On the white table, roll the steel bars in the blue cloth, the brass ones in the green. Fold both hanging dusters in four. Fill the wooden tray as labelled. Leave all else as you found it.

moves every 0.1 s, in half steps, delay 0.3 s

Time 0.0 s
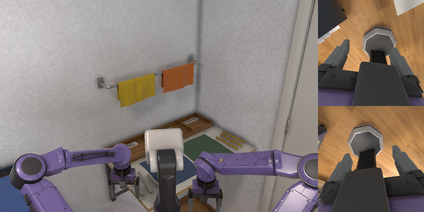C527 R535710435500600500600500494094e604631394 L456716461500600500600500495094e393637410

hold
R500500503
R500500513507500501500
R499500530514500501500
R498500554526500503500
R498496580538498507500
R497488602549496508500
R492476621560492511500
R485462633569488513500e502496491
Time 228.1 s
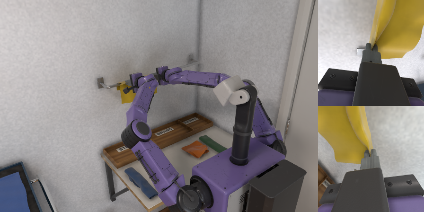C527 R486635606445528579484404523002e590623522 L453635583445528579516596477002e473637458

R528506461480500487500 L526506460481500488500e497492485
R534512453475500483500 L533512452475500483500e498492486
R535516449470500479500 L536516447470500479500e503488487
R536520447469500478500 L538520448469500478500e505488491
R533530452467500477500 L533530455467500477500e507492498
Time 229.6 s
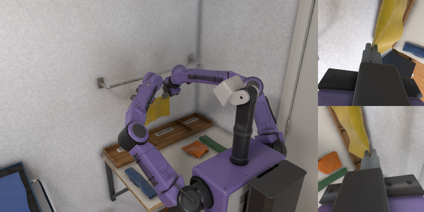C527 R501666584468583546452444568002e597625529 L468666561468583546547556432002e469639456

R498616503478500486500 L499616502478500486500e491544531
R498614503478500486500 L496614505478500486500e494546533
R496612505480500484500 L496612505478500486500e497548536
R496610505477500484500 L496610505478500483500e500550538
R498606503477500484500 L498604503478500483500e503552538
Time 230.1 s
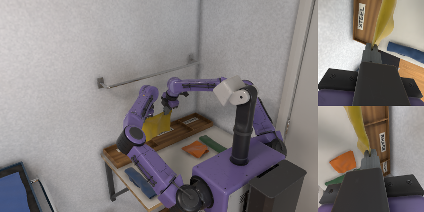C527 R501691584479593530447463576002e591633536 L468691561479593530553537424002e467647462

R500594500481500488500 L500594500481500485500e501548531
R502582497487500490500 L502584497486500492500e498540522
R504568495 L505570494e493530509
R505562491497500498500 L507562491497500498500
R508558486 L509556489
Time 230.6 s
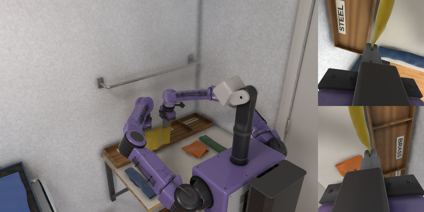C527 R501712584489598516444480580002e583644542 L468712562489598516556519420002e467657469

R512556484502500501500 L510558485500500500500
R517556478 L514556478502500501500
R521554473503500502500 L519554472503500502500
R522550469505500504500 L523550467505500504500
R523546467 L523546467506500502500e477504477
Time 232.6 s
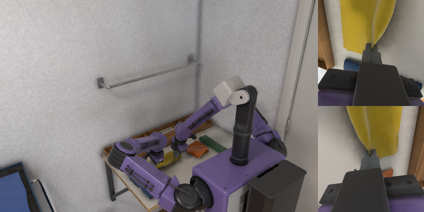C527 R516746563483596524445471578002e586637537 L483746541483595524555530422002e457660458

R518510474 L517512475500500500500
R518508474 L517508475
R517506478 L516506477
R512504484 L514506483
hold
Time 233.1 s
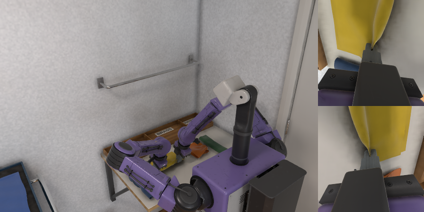C527 R519749558482595525446469578002e584634532 L486749535483595525555530422002e456660457

L502504497
hold
hold
R500500500500500500518 L501502498500500500518
R500500497
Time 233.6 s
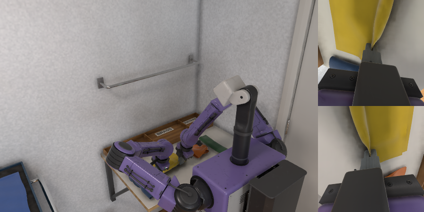C527 R521749556482595525446469578002e584633531 L488749533482595525554531422002e456659456

R501500496 L504502495
R503498492 L505498494
R509498489 L509498489
R511498486498500499500 L510498485498500499500
R516500480 L513500480
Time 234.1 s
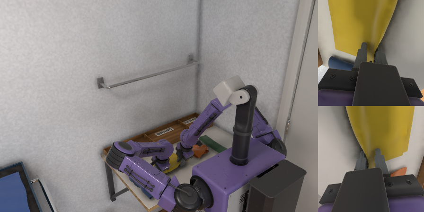C527 R521749555482595525446469578020e584632530 L489749532482595525554531422020e456659456

R518500474497500498500 L517500475497500498500
R523500467497500498500 L522500469495500496500e496496492
R523496464494500495500 L526496464494500495500e496494489
R522492469492500494500 L523490467492500494500e496496489
R517486475488500493500 L518486474488500493500
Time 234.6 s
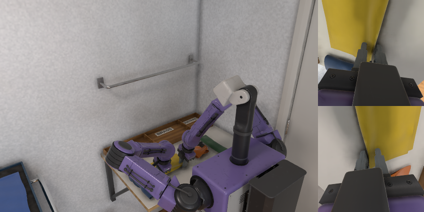C527 R525749550483596524445471578020e584630528 L492749527484596524555529422020e456658455

R512478484486500492500 L511478486486500492500
R506472492485500490500 L506472492485500490500
R501466498487500490500 L501466498487500490500
R500466500489500491500 L500466500489500491500
R499474502492500494500 L499474502492500494500
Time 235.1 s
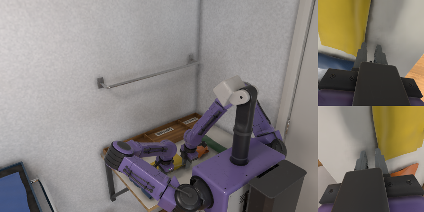C527 R528746546488598517444479580020e590630532 L495746523488598517556520420020e455656453

R500486500
hold
hold
hold
R496498502499510502525 L491494495500494500540
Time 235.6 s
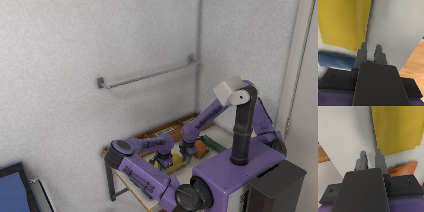C527 R528741546492599511443486581020e594631535 L495741523492599511557514419020e456655452

R492498504497518500500 L482486491498488499540
R486496505497528500500e488504499 L473480486500482497535
R485498503496530499500e486506499 L470478484500480497500
R482496504494532501500 L468478485500478497500
R483498505494532501500 L468478485498478496500
R482498506496534502500 L468476485498476496500e489494469
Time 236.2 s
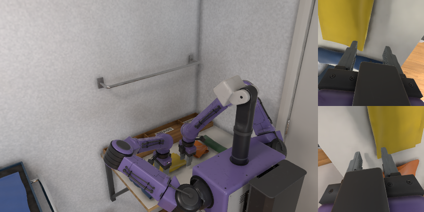C527 R527741546493599511452487587045e593631535 L492739522493599511562513423060e454653449

R483498505496534502500 L467476484498476496500e489496469
R481498505494536501500 L465476483498476496500e489496469
R480498502494536501500 L462476483498476496500e492494468
R479500504494538501500 L462476483498474496500e493494467
R476500504494540501500 L462476483498474496500
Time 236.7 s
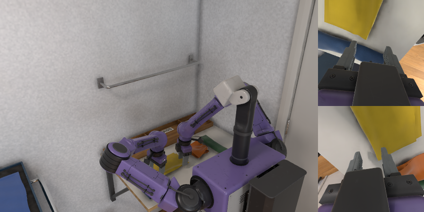C527 R522740547495600508477491597045e589632533 L485734518494599509575510435064e452652442

R476500504494540501500 L461476482498474496500
R475498503494542501500 L462476480498472496500
R475500503494542501500 L459476481498470496500
R472500503494544501500 L459476481497468498500
R470502502496546499500 L458474479497466498500
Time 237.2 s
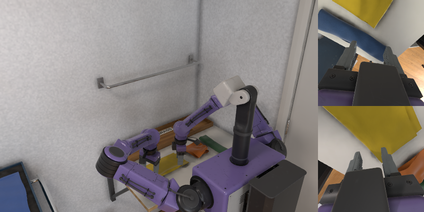C527 R518740548496600506502494600045e584633531 L478729515495600507585507448064e451651435

R469504504497546500500 L458476479497466498500
R469508501498546499500 L458476479498464496500e495498471
R469512501497544500500 L458478479498464496500e497500472
R469514501497544500500 L459480481497466498500e497500475
R469516501497542500500 L461482482497468498500
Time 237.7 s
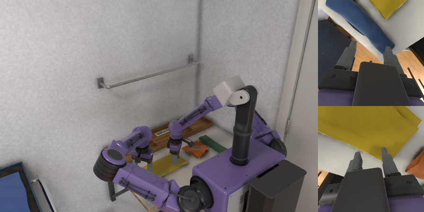C527 R512741549498600503534498594045e577636528 L469724511497600504595505470064e451649429

R470514499497540500500 L465482483497470498500
R473514499498536499500 L467484484497472498500
R474514497498534499500 L470486484497474498500
R476514499498530499500 L473488486498476499500
R476514499497528500500e483524505 L474488487498478499500
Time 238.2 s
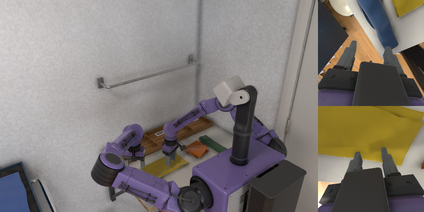C527 R506744549499600502561499580045e570640526 L461720507498600502600502493064e450649424

R478514498497526500500e490524515 L476490489498478499500
R480514500497526500500e494524518 L477490490498480499500
R480512500499524502500e493522512 L479490491498482499500
R486508499500518500500e493516505 L485494493498488499500
Re496508502
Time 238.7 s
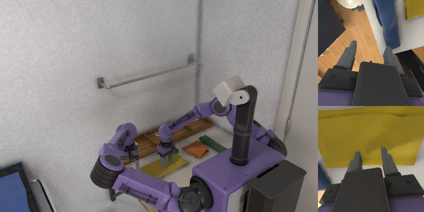C527 R501747548500600500576500565045e566645527 L455718504500600501599500510064e451648421

R498500499
hold
hold
R500504500
R500506500
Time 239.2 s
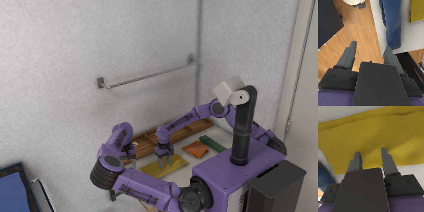C527 R499748548500600500582500557045e566647528 L453717503500600500599500517064e451648420

R500510500
R502512501
R502514501
R502514501
R500512500
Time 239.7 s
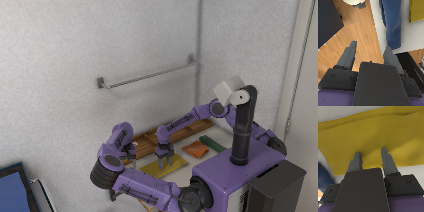C527 R499749548500600500582500557045e565648528 L453717503500600500599500517064e451648420

R500510500
hold
hold
hold
R500506500500500500497
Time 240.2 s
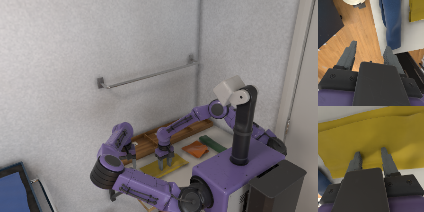C527 R499751548500600500582500557045e565649528 L453717503500600500599500517064e451648420

hold
R500506500500500500497
hold
R500506500498500499497
hold
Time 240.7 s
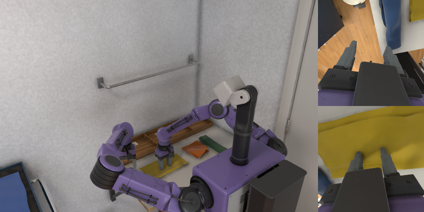C527 R499751548500600500582500557040e565649528 L453717503500600500599500517064e451648420

R501506498498500499497
hold
R501506498500500500497
hold
R500506500500500500497
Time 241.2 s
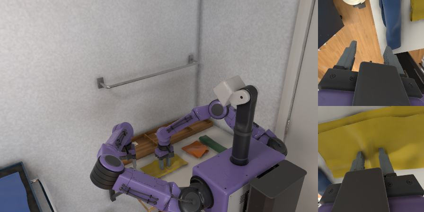C527 R499751548500600500582500557035e565649528 L453717503500600500599500517064e451648420

hold
R500506500500500500497
hold
R501506498500500500497
hold
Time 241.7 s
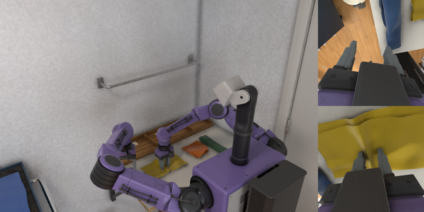C527 R499751548500600500582500557027e565649528 L453717503500600500599500517064e451648420

R501506498498500499497
hold
R501506498498500499497
hold
R501506498500500500497
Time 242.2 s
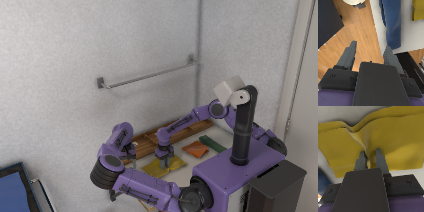C527 R499751548500600500582500557022e565649528 L453717503500600500599500517064e451648420

hold
R502506501500500500497
hold
R502506501498500499497
hold
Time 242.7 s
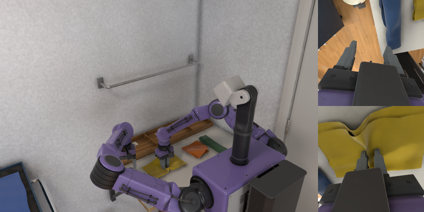C527 R499751548500600500582500557015e565649528 L453717503500600500599500517064e451648420

R500506500500500500497
hold
R501506498500500500497
hold
hold
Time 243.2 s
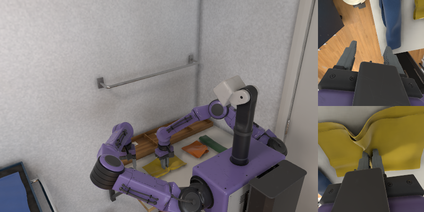C527 R499751548500600500582500557011e565649528 L453717503500600500599500517064e451648420

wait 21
R500500500
R501492498
R500482500
R500472500
R500462500500500500495
R501456498
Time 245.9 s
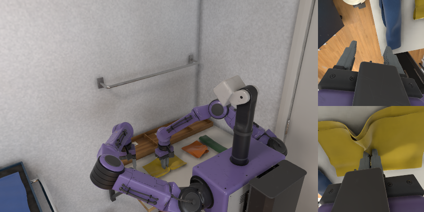C527 R499750548500600500582500557005e565648528 L453717503500600500599500517064e451648420

R498446499500498503500
R497436498
R492422497498500503500
R489414494498500503500
R483416492
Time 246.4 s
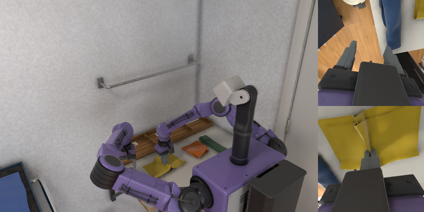C527 R499742548499600500582501557002e568643526 L453717503500600500599500517064e451648420

R480426490498500503500
R472442483
R466456478496500502500
R458470472
R455478470499500502500
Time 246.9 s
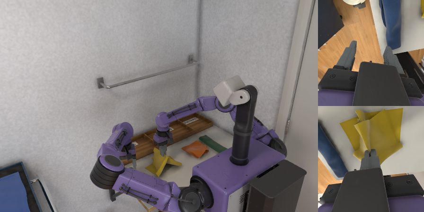C527 R496726547497600499582503557002e571638524 L453717503500600500599500517064e451648420

R452486467499500502500e475524496
R455488470e479528504
R468494480
hold
R494500498
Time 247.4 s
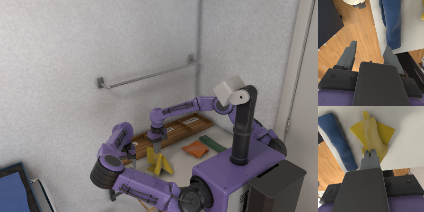C527 R486720540497600497582505557002e566641522 L453717503500600500599500517064e451648420

hold
hold
hold
hold
hold
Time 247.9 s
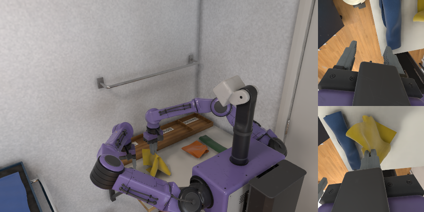C527 R484719539496600497582505557002e565643522 L453717503500600500599500517064e451648420

hold
hold
hold
hold
hold
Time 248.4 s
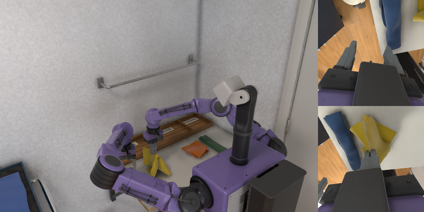C527 R484719539496600497582505557002e565643522 L453717503500600500599500517064e451648420

hold
hold
hold
hold
hold
hold
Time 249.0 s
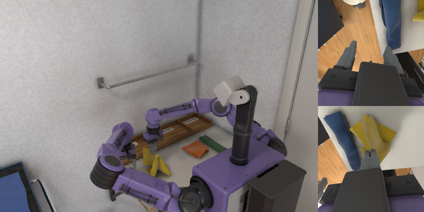C527 R484719539496600497582505557002e565643522 L453717503500600500599500517064e451648420

hold
R506494499494506498500
R511490499489512494500
R517486501485518490500
R517486501483520486500
R518486504481522485500
R516484502481522485500
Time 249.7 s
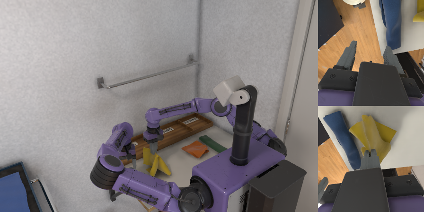C527 R485718539497600494584506554002e565643523 L453717503500600500599500517064e451648420

R518484504480522487500
R518484504480522487500
R519484505480522487500
R518484506480524487500
R517482508479526491500
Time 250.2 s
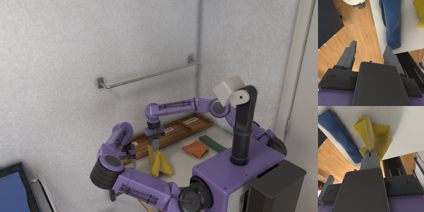C527 R488715540505598480592503540002e565647526 L453717503500600500599500517064e451648420

R517482508479530494500
R515480510478532498500
R516478512480532500500
R515478517479532501500
R515478520478534498500
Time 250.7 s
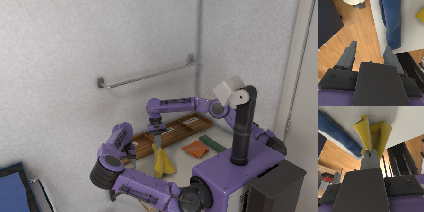C527 R492712541507593465598501522002e566650531 L453717503500600500599500517064e451648420

R514480521477534500500
R513480523477536500500
R511480524477536500500
R513482525476538499500
R512484527477540500500
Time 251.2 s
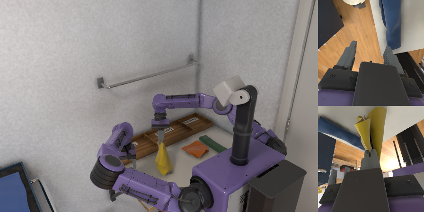C527 R495707545495586449600503495002e572649537 L453717503500600500599500517064e451648420

R509488527480542502500
R508490529485542506500
R506492528487540507500
R506494528489540507500
R505494529489538507500
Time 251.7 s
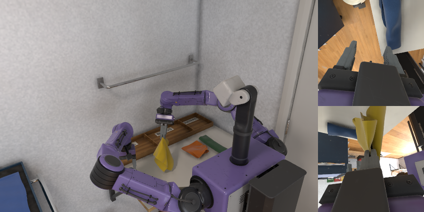C527 R497704550481578441595500470002e580647542 L453717503500600500599500517064e451648420

R502494530492538507500
R502494527492536507500
R502494527492534507500
R500496526492532507500
R500496526493528505500
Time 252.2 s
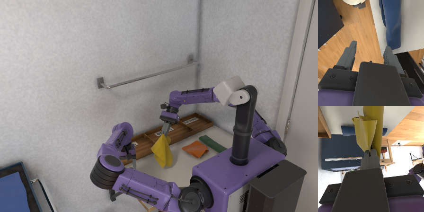C527 R498703557459572444582502443002e589643544 L453717503500600500599500517064e451648420

R501498524493528505500
R500496523493526505500
R501496521493524505500
R501498521495522503500
R501498518495522503500
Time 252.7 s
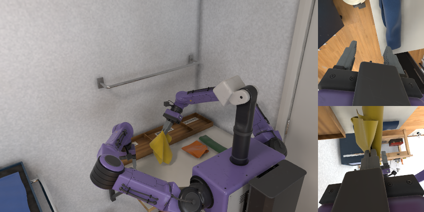C527 R498702561446568450569501428002e595641545 L453717503500600500599500517064e451648420

R499498514
hold
R500500503
hold
hold
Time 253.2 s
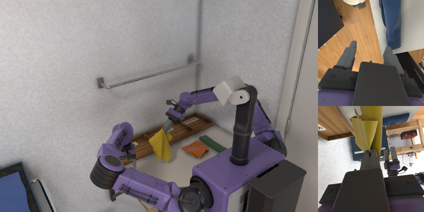C527 R498702565438564456558500418002e598640545 L453717503500600500599500517064e451648420

hold
hold
hold
hold
hold
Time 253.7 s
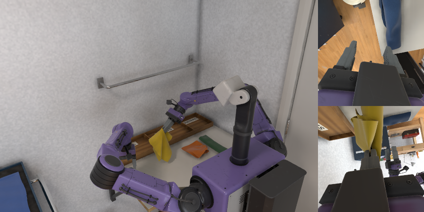C527 R498702565437564456558500418002e598640545 L453717503500600500599500517064e451648420

hold
hold
hold
R492484501 L506494505509496502468
R485468503 L511488511518492506500
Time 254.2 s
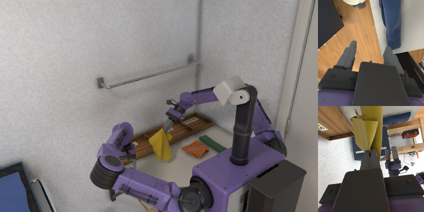C527 R498702565437564456558500418002e598640545 L453717503500600500599500517064e451648420

R478454506 L518482516527488508500
R476450504 L519480518528486509500
R477450507 L522482520531486509500e498508468
R477452507 L523484523531486509500e498510470
R475452509 L525484527533486510500e498510473
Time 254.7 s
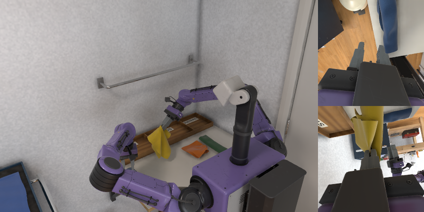C527 R495696566438564456558500418002e596639544 L455715505496599512597501523032e451648416

R477452507 L526484528534486512500
R478452506 L528486529534486512500
R478454506 L531486532536484513500
R481458505 L532488533537484511500
R481464505 L536488536539484512500
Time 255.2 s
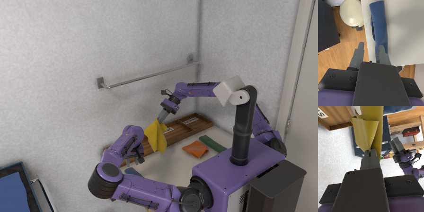C527 R490685567438564456558500418002e592640543 L460711511485592535594502534032e451649411

R482466506 L537490537539484515500
R483470505 L540492539539484518500e511474531
R486470505 L541494545540484521500e515468552
R489474504 L543496552540484524500e519464573
R489476504 L542498556540484524500
